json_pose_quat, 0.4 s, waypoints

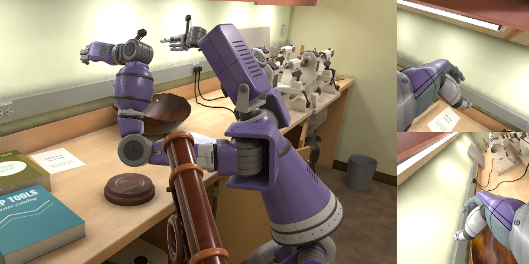R 559 -395 441, 97 -13 -22, -17 -96 -20, 55, tips 15 12 125, 21 82 126, 4 83 125, -12 82 122. L 619 64 425, 51 -71 -49, -86 -43 -28, 55, tips 15 -13 125, 21 -83 126, 4 -84 125, -12 -83 122. Camera -71 1194 662, 26 -90 -35, -95 -30 7
{"right": {"position": [0.559, -0.395, 0.441], "rotation": [0.025, -0.768, 0.133, -0.626], "gripper": 0.055, "thumb": [0.015, 0.012, 0.125], "index": [0.021, 0.082, 0.126], "middle": [0.004, 0.083, 0.125], "ring": [-0.012, 0.082, 0.122]}, "left": {"position": [0.619, 0.064, 0.425], "rotation": [0.154, 0.694, -0.511, 0.483], "gripper": 0.055, "thumb": [0.015, -0.013, 0.125], "index": [0.021, -0.083, 0.126], "middle": [0.004, -0.084, 0.125], "ring": [-0.012, -0.083, 0.122]}}

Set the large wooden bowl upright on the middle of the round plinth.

{"right": {"position": [0.595, -0.425, 0.412], "rotation": [0.050, -0.783, 0.171, -0.596], "gripper": 0.045, "thumb": [0.015, 0.015, 0.124], "index": [0.021, 0.078, 0.125], "middle": [0.004, 0.079, 0.126], "ring": [-0.012, 0.080, 0.122]}, "left": {"position": [0.625, 0.035, 0.430], "rotation": [0.165, 0.647, -0.630, 0.396], "gripper": 0.049, "thumb": [0.015, -0.014, 0.125], "index": [0.021, -0.079, 0.126], "middle": [0.004, -0.079, 0.125], "ring": [-0.012, -0.080, 0.122]}}
